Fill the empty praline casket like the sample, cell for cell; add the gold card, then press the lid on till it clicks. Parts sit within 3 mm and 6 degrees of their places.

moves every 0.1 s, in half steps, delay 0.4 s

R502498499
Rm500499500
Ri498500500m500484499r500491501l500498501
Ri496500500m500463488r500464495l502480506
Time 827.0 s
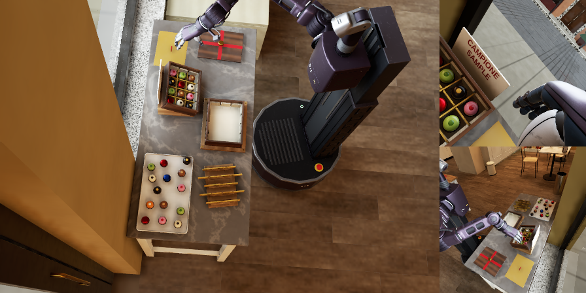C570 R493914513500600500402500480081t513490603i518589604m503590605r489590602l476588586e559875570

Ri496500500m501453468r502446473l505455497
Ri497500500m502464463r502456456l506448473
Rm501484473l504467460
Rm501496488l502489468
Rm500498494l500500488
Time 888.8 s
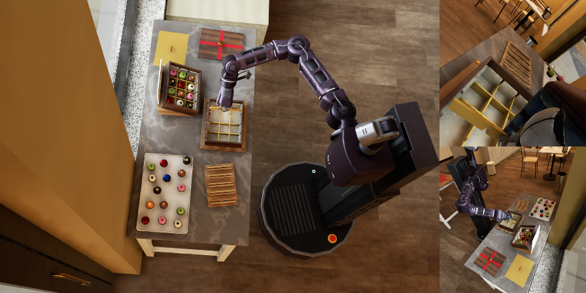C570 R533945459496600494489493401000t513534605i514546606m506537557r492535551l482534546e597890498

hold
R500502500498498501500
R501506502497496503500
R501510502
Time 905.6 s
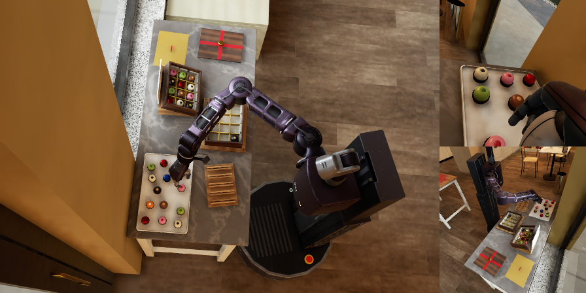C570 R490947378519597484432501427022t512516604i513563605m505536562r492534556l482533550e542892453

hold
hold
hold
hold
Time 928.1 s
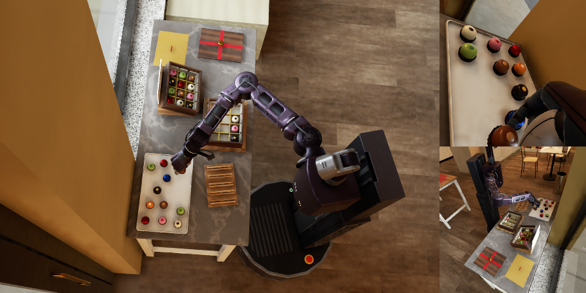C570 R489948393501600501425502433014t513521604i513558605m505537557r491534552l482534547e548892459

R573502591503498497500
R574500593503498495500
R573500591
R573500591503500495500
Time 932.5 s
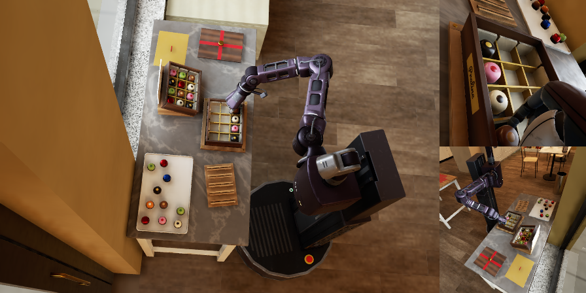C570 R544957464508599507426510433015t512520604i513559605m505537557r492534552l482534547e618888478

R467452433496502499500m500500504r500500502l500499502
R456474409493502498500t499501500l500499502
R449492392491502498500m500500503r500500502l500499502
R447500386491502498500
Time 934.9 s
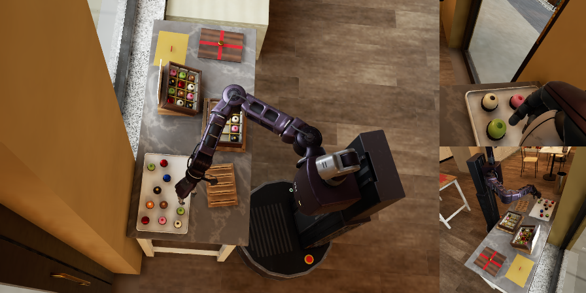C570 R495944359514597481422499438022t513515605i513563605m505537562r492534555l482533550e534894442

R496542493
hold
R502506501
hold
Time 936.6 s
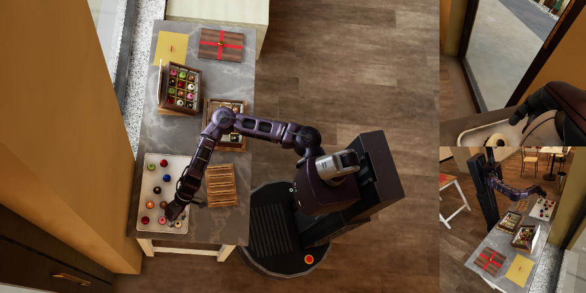C570 R486953341514596477421497439022t513515605i513563605m505537562r492534555l482533550e527900425

R502506499498500501500t500504500
Rt499500500i500499500
Rt500505499i501496499m500500499
Rm500500497r500500498l500501498
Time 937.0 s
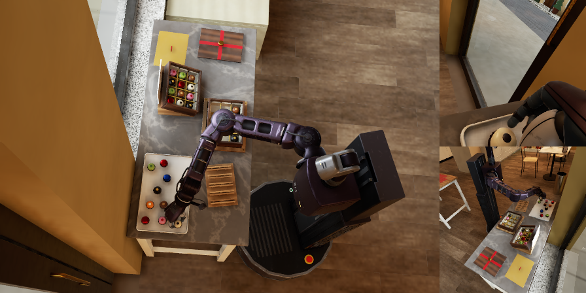C570 R486958341514596477421497439016t513520605i513560606m505537562r492534555l482533550e528902425

Rt500507499i500494499
Rt500506499m500500497r500500498
Rr500500498l501500498
hold
hold
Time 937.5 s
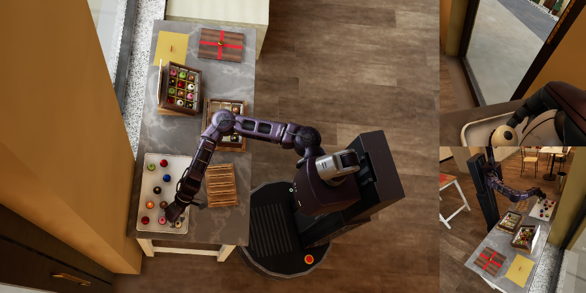C570 R486958341514596476421496439013t513521605i513557606m505537560r492534554l482533549e528903425

R502472499
R504442501
R507418508e500454521
R515418521e506452534
R528440552e521462563
R543470581e537482587
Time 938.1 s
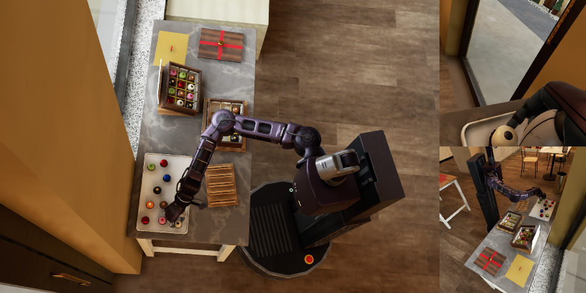C570 R487957341514596476421497439013t513522605i512557606m506537558r492534552l482533546e528902425

R551492602e551492602
R552498605e559490599
R554498603
R554500605
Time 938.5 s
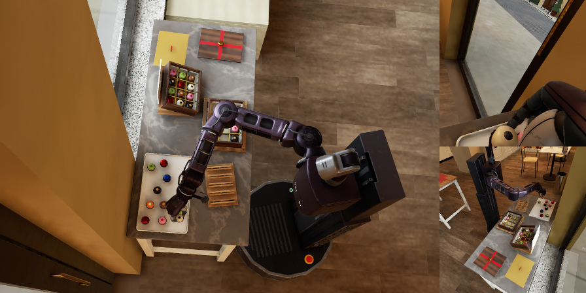C570 R489943345514596476421496439013t513522605i512557606m506537558r492534552l482533546e529894432

R554500605
R554500605
R554500605
R552500605
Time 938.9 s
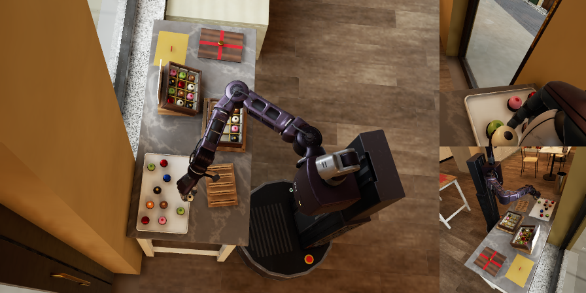C570 R499942366513596475420496440013t513522605i512557606m506537558r492534552l482533546e540892451

R552500605
R552500603
R552500605
R552500605
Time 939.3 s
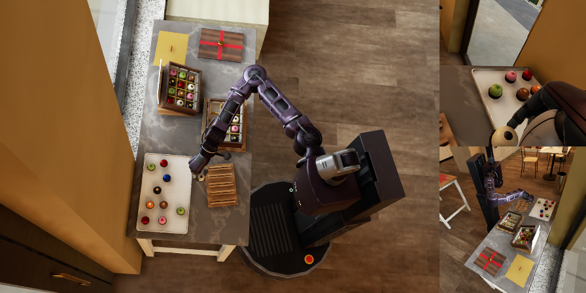C570 R509942386513596476420496439013t513522605i512557606m506537558r492534552l482533546e558891467

R552500605
R549502602e600492514
R543512589e579500508
R533524567
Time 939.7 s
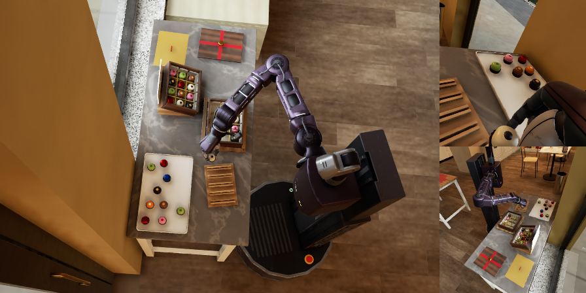C570 R519942407513596476421496439013t513522605i512557606m506537558r492534552l482533546e579888477

R518538540501500498500
R507542515
R500530500
hold
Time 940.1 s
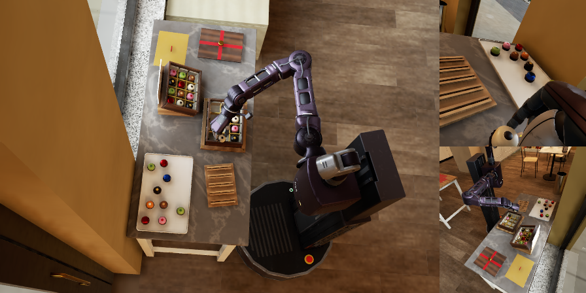C570 R528942425513596476421496439013t513522605i512557606m506537558r492534552l482533546e599886480

hold
hold
hold
R499500498
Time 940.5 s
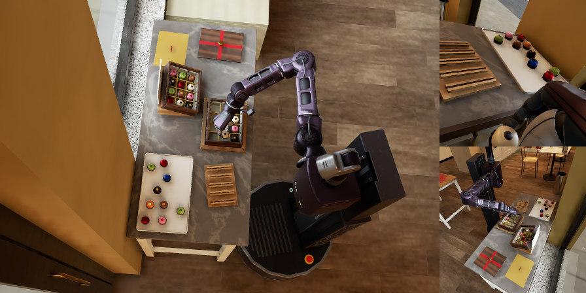C570 R532949432515596476421497439013t513522605i512557606m506537558r492534552l482533546e601887480

hold
R497502497
hold
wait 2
R501518498
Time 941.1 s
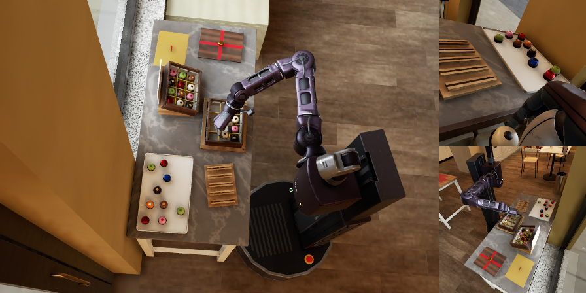C570 R532950432515596476421497439013t513522605i512557606m506537558r492534552l482533546e601887480

R501536498
R501542498
R499532498t500504499i501495499m500500499
R499518498t500501500i500498500m500500499
Rt500499500i500501500m500500501
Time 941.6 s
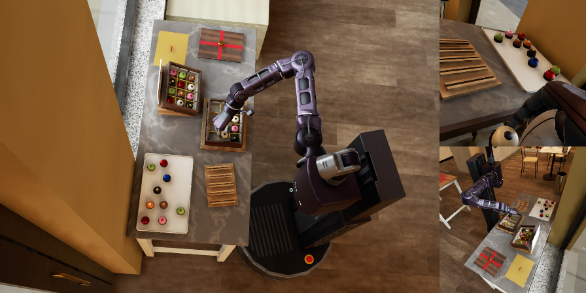C570 R531951432514596476421497439013t513522605i512557606m506537558r492534552l482533546e600887480

R501500498t500497500i500504500m500500501
Rt500497500
hold
Rt500496500i499504500
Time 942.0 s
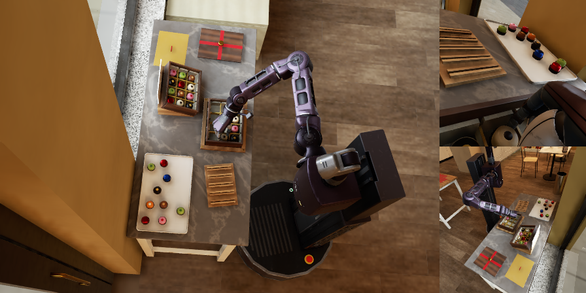C570 R532958432515596476421497439013t513521605i512557606m506537558r492534552l482533546e597887480

Rt501495500
Ri499504500
Rt501494501i499505501
hold
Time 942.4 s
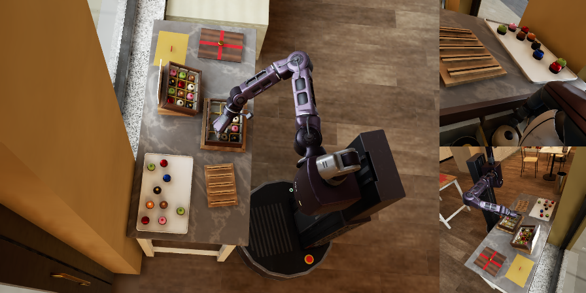C570 R532958432515596476421497439014t512521604i513558606m506537558r492534552l482533546e598887480

Rt502493501i499506500
Rt502492501i499507500
hold
R499498498t502491501i498508501
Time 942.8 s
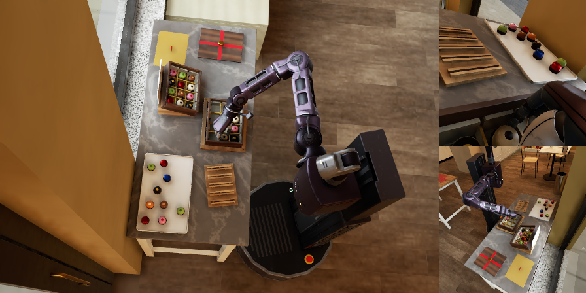C570 R532958432515596476421497439015t512521604i513558605m506537558r492534552l482533546e598887480

R499496498
R500492500t503488501i498511501
R500488500t503487501i498512500
R500476500t504487501i499512500
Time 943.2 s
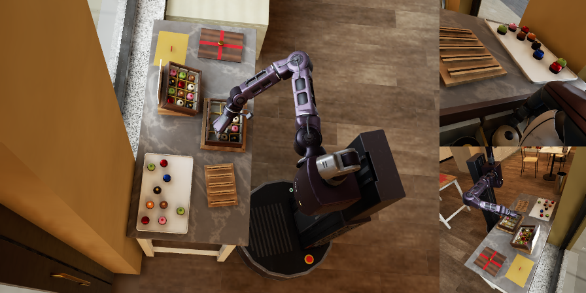C570 R532958432515596476421497439015t512521604i513558605m506537558r492534552l482533546e597887480

R502464499t504488500
R493448490t500498499i500507499m500500501r500500502l500500501
R481436472502498501500t498506500i501497500m500500503
R462446449505498503500t497508500i501493500l500500503
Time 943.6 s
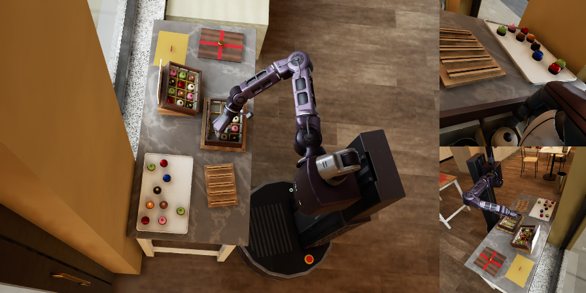C570 R532956432514596476421497439019t512518605i512562606m506537558r492534552l482533546e598887480

R442470424507498504500i501492500r500500502l500499502
R429492409508498506500m500500501l500500501
R423500402508496506500r500500502l500500501
R423498402508498506500
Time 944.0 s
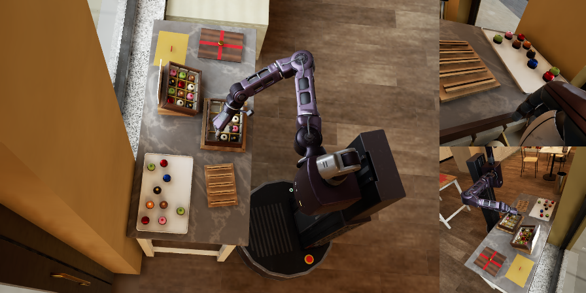C570 R530948431514596477421497439032t514509605i511571605m506537560r492534553l482533547e599886480

R425500402508498506500m500500501
R426500401509498508500e386510448
R427500403509498508500
R425498403511498507500
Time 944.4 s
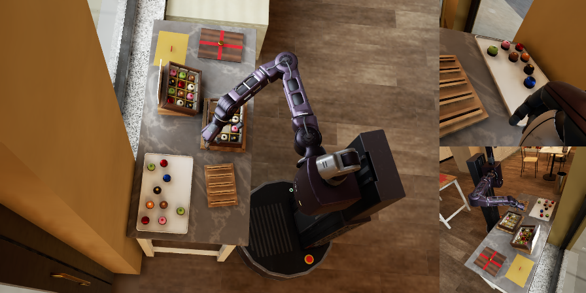C570 R517944415512598482422498437023t513515605i512564605m506537562r492534555l482533549e581888477

R425500403511498507500
R425500403509496508500
R425500403509496508500
R426500405509498508500e425500403
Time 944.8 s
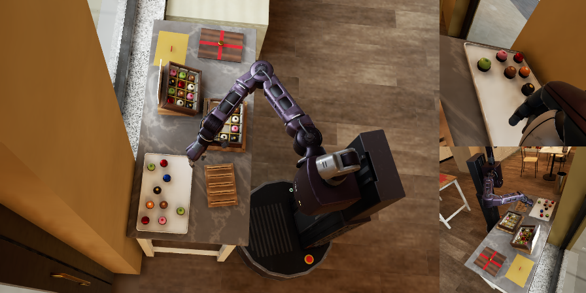C570 R503944397508599488423498436022t512515605i512563605m506537562r492534556l482533550e559890468

R425500403509498508500e431498395
R432508414509498508500e446498403
R446522431508498506500
R463536455
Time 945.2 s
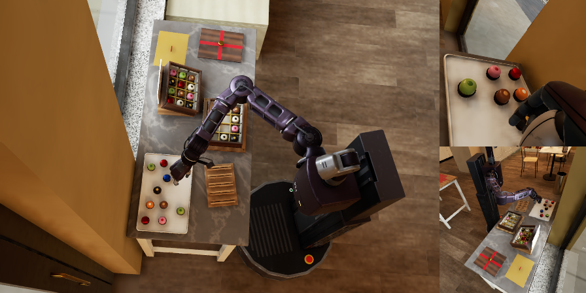C570 R488944378505600494425500434022t512515605i512563605m506537562r492534556l482533550e541892451

R484546480
R496540495
R502524501501500502500
hold
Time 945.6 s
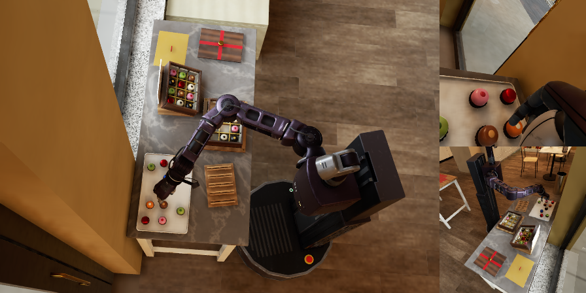C570 R475945363502600499426500433022t512515605i512563605m506537562r492534556l482533550e529892432

hold
hold
hold
hold
